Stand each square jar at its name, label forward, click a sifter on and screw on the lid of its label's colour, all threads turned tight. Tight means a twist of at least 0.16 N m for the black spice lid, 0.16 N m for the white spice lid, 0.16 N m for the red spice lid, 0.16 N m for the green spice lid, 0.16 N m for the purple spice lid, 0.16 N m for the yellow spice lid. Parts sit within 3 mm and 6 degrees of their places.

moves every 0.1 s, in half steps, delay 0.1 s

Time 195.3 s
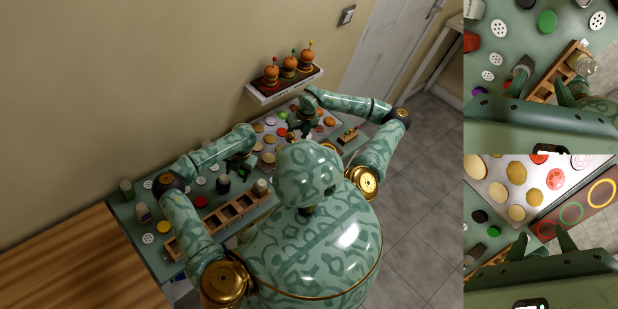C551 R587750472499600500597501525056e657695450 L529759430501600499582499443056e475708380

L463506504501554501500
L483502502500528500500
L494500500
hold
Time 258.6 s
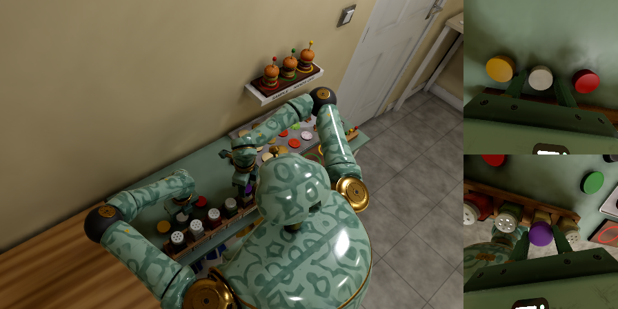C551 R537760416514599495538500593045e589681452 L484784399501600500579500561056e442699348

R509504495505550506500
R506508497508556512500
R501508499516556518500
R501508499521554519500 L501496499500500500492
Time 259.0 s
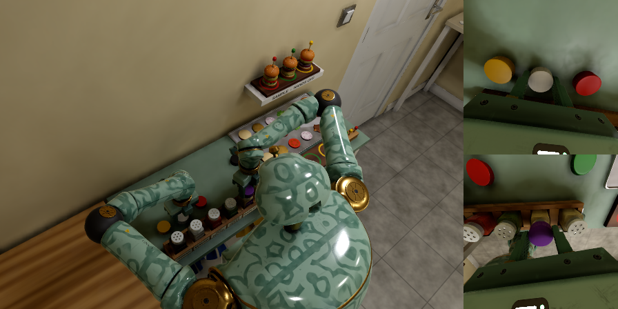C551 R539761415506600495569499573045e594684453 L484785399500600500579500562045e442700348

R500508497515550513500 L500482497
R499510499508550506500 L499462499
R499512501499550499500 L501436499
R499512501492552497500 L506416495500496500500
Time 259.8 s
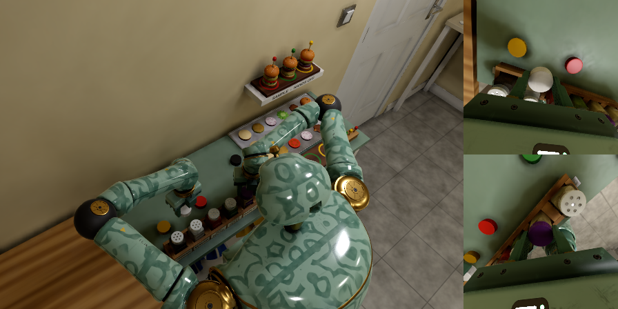C551 R538764416500600501600500501045e597690455 L487761394500600501567499574044e441683343

R501504499499614501500 L526474446499454499500
R500504497499616501500 L517498465497472500500
R499504499500616500500 L508508485497486500500
R499504499500616500500
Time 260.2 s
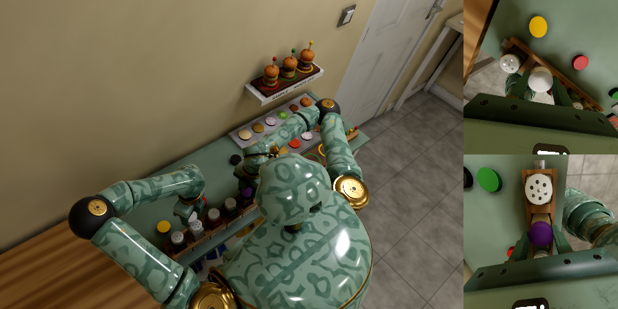C551 R539764415501600501570500428045e598695455 L491757384500600500543500590044e442673339

R499504499500616503500
R499504499500616503500
R499504499501616501500
R499504499500616500500
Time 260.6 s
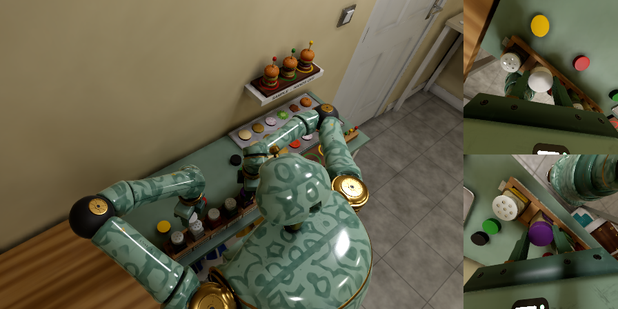C551 R539764415500600500505500400045e599701455 L492757384500600499542501591044e442673339

R497504500500616500500
R497504500501616501500
R497504500501616501500
R497504500501616501500
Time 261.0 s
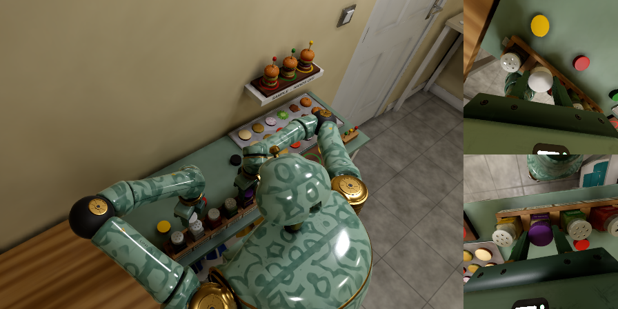C551 R539764415501600500423501437045e599708455 L492757384500600499542501591044e442673339

R499502501501616501500
R499502501501614501500
R499502501501614501500
R499502501501616501500
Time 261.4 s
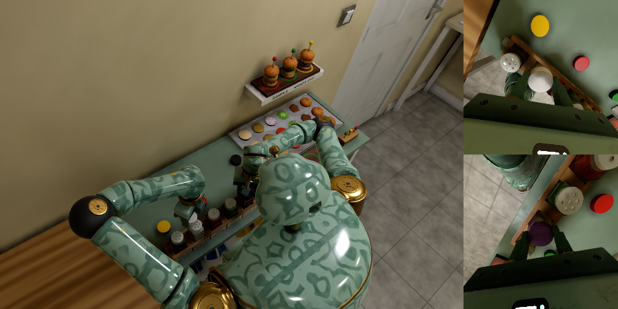C551 R538764415501600500401501513045e599715454 L491757384500600499542501591044e442673339

R497502503501616501500
R497502503501612501500
R499502501501596501500
R497502500501574501500
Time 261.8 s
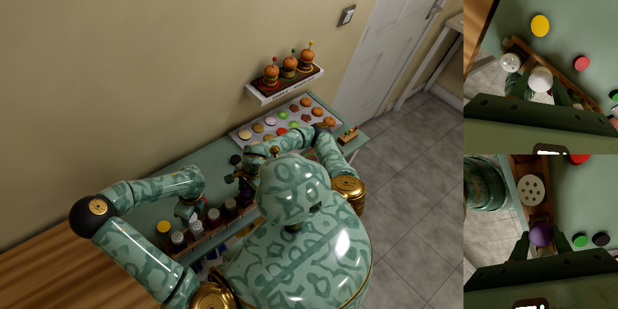C551 R538764415501600500441500581045e599721453 L491757384500600499542501591044e442673339

R497502500501542501500
hold
hold
hold
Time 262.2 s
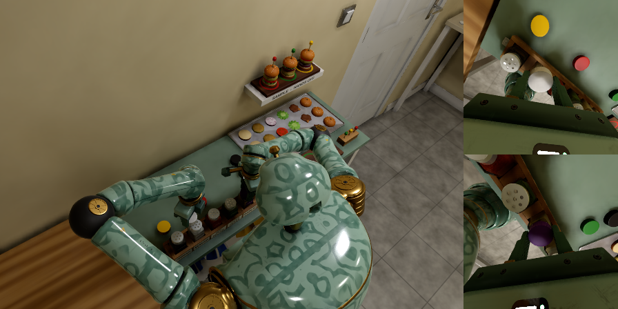C551 R538764415501600500464500593045e599724452 L491757384500600499542501591044e442673339

hold
R499502501501500501510 L504502496499500493500
R499502501501496501509 L509504492495500486500
R499500499500478500500 L513508491492500480500
R501498499500454500500 L516510491491500481500
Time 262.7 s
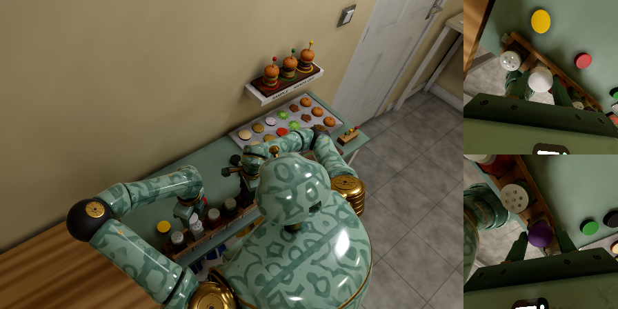C551 R538765415501600500462500593054e599725452 L493758383506600497542500591044e441675338

R501498499500424500500 L516510493495504489500
R500498500500402500500 L514510495499510496500
R501500499500394500500 L513506493499526499500
R501500499499392499500 L513504491500540500500
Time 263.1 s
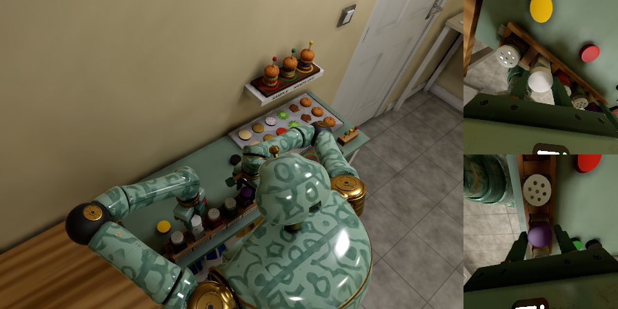C551 R538765415501600501418500557054e599720453 L496760382514599493547500588044e439679338

R501498499499390499500 L509504495504550507500
R500498500500390500500 L503506497512554513500
R501500499500390500500 L501508499518556516500
R501500499500392500500 L501508499521554516500
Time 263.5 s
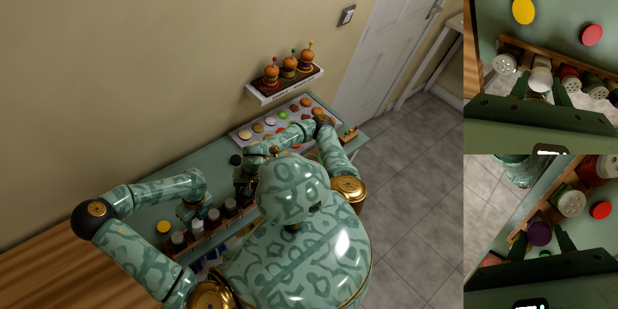C551 R538765415500600501402501483054e599713454 L497761381505600495575499566044e440681341

R500498500499392499500 L501508499517552512500e497516503
R500498500499390499500 L501510499510550505500
R499498499500390500500 L500512500499550499500
R500498497499390501500 L499512501490552498500
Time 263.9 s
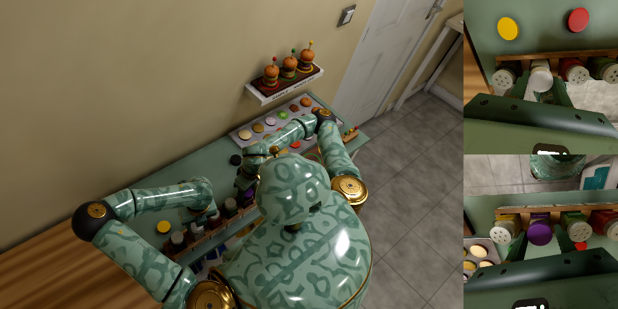C551 R538765415501600500443501418054e598707455 L497763381499600504594500533044e440684342

R501500499500390500500 L499508501492556500500
R503500500499392499500 L499508499497566500500
R500500500499392499500 L500508500500584500500
R499498501500390500500 L500508500499602501500e492540500
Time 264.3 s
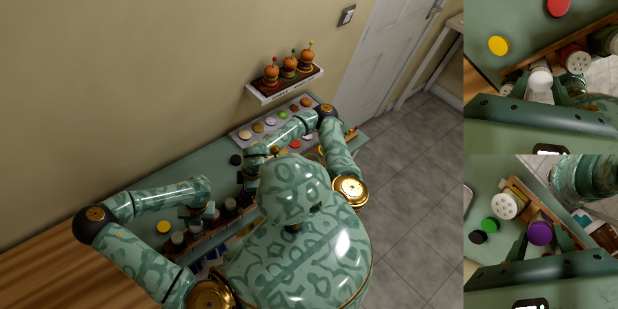C551 R538765415501600500517500401054e598701455 L497763381501600501599499489044e439688342

R500498500500390500500 L500508500499612501500
R501498499499394499500 L499508499500616500500
R500500500499412499500 L499508499500616500500
R500500500500436500484 L499508499499616501500
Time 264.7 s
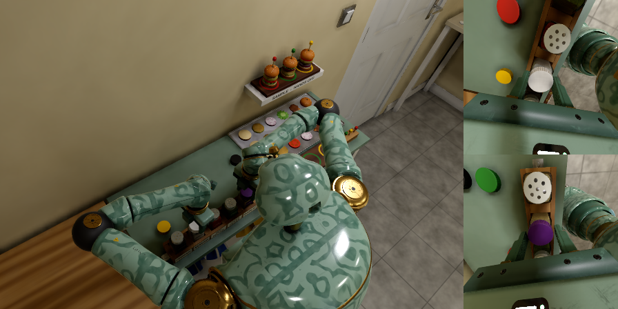C551 R538764415501600500581500441054e597696455 L497764381501600500562500421044e437695341

R500500500500466500500 L499508499500616503500
R499498499500492500500 L499508499501616501500e500544497
R499498501500530500500 L499508499500616500500e497546494
R500498500500564500492 L499508499500616500500e497542494
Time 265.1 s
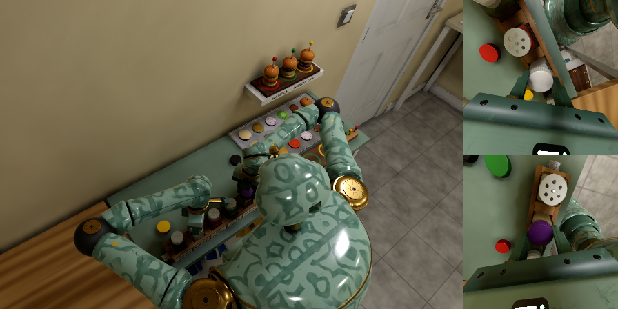C551 R538765415500600500590500457045e597694455 L497764381500600500484500401044e437701341

R500500500500592500500 L499508499500616500500e500542494
R499500501501606501500 L499508499500614500500e502544493
R499500501501614501500 L499506499500614500500e503544494
R500500500501616501500 L497508500500616500500
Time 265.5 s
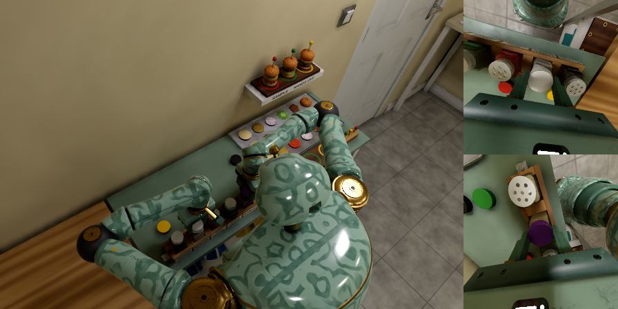C551 R538765415501600500553500415045e598698455 L497764381500600500422500437044e437709340

R500498500501616501500 L497508500500616500500
R500498500500616500500 L497506500500616500500
R499500501500616500500 L497506500500616500500e509546495
R500500500500616500500 L497506500500616500500
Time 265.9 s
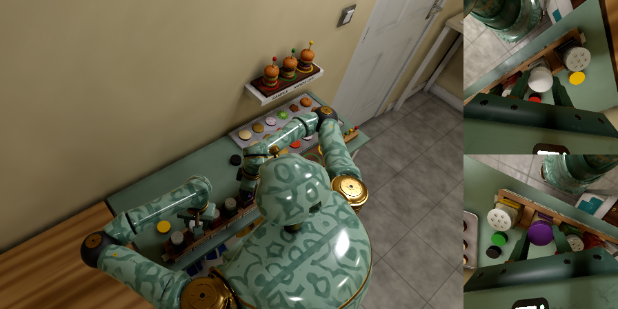C551 R538765415500600500464500407045e599704455 L497764381501600500403501525044e438716339

R500500500503614500500 L497506500500616500500
R500500500500614500500 L497506500499612501500
R500500500500616500500 L499506499499596501500e513538499
R500500500500616500500 L499506499500574500500
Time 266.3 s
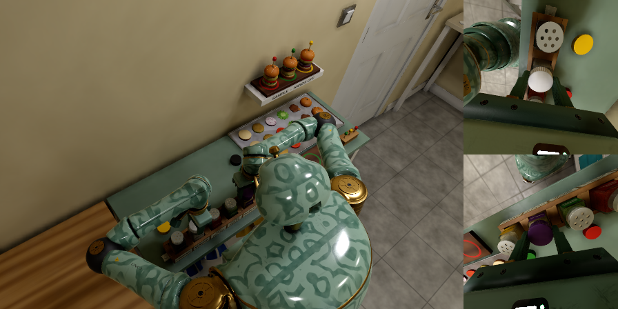C551 R538765415500600500407500463045e599711455 L497764381501600500450500587044e439724338

R499500499500616500500 L499506499500542500500
R499498499501616501500 L499506499500516500500
R499498499501616501500
R497498500501614501500
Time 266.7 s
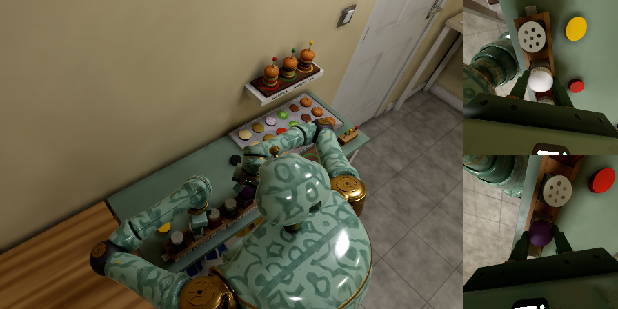C551 R539765415500600500410500543045e599717454 L497764381501600500475500597044e441728338

R497498500500602500500
R497500500501588501500
R496500501501560501500
R496500501500536500500
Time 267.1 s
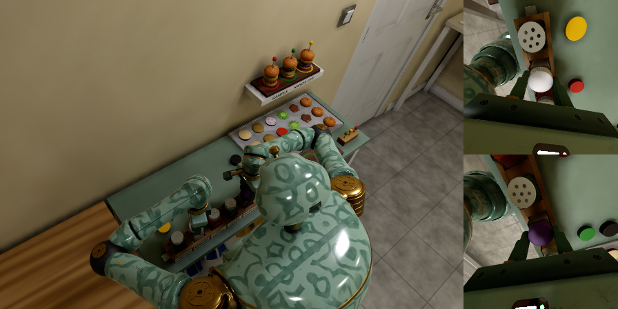C551 R539765415500600500454500589045e599723452 L497764381501600500475500597044e441728338

R496500501500516500500
R496500501
hold
hold
R496500501501490501500 L499506499500500500510
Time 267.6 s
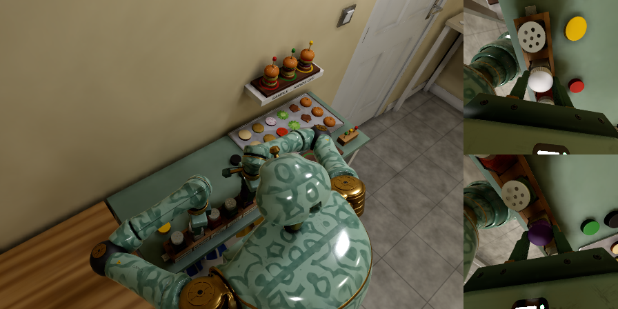C551 R539765415501600500462500592045e599724452 L497764381501600500475500597044e441728338

R496500501501478501512 L499506499500494500500
R497500500501480501500 L499506499500466500500
R500496500 L500500500500432500500
R501482499 L501498499500406500500
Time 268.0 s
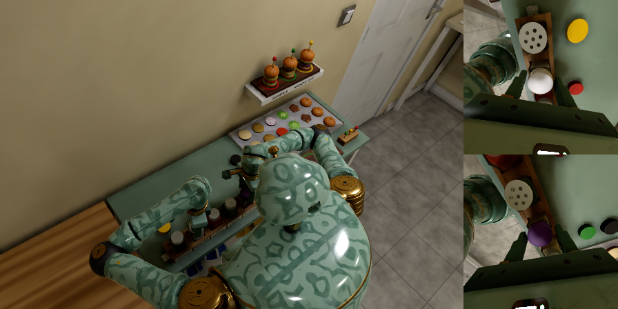C551 R538765415501600501453500588057e599724452 L496765381501600500466500594054e440728338

R501468499 L501498499500392500500e490464504
R500466500500496500500 L501498499500386500500
R500470503500486500500 L500498500500384500500
R501482513499456499500 L501498501500384500500e494466503
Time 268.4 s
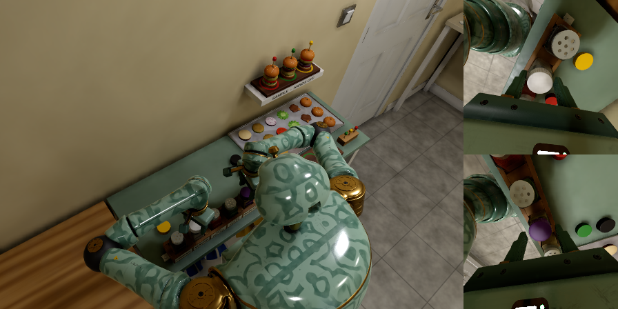C551 R538760415500600501452499587057e598721453 L497765381500600500412500548054e438720338

R502492526499424499500 L500500500500384500500
R502498534500400500500 L501500499500384500500
R503500538500390500500 L501498499500384500500
R503500538500386500500 L500498500500386500500
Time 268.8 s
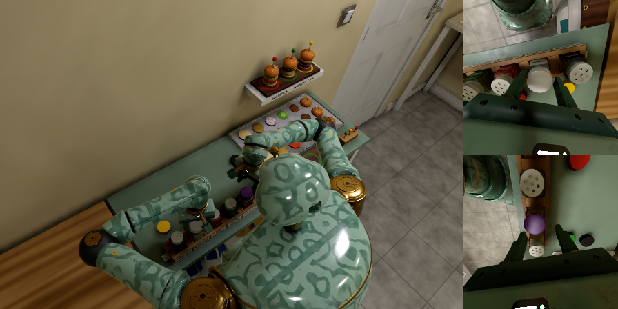C551 R538758420500600500417500555057e601714454 L497765381501600500406500467054e437713339

R502498537500384500500 L500498500500386500500e498470504
R503498535500384500500 L500498500500384500500
R503500535500386500500 L501498499500384500500
R503506538500386500500 L503498500500386500500
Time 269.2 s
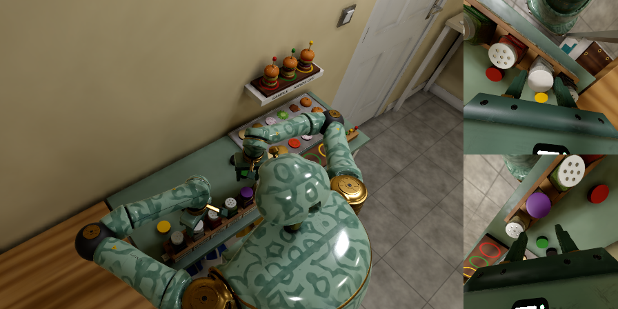C551 R539758428500600500403500477057e606707455 L497765381501600500460500408054e436706340

R503512538500384500500 L503498500500386500500
R503522538500384500500 L500500500500384500500e503470503
R502532537500386500500 L500500500500386500500
R502544537500386500500 L501498499500396500500
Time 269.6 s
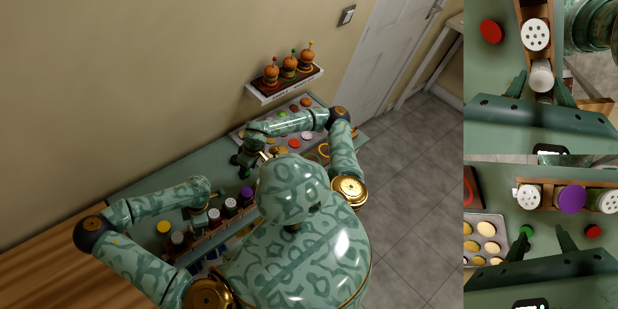C551 R539760436500600500451500413057e609703455 L497765381500600500541500409054e437698341

R503550538500384500500 L501498499500414500483
R503552538500384500500 L501500499500448500500
R502550537501386501500 L500500500500484500500
R502540537501386501500 L500500500500528500500
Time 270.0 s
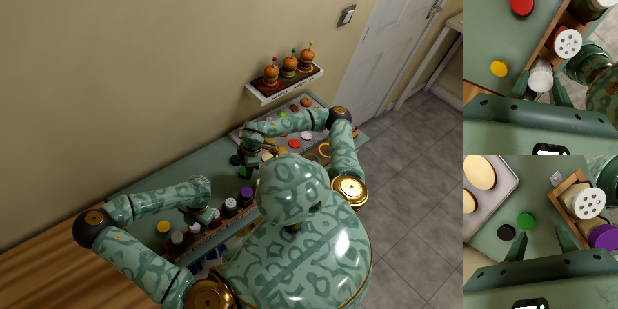C551 R539770444501600500530500405057e610703455 L497765381500600500585500448045e438693342

R503530535500390500500 L500500500500564500500
R502518528500410500500 L500500500500590500500e493534496
R501510518500438500500 L500500500500606500490
R501502510500468500500 L499500499500614500500
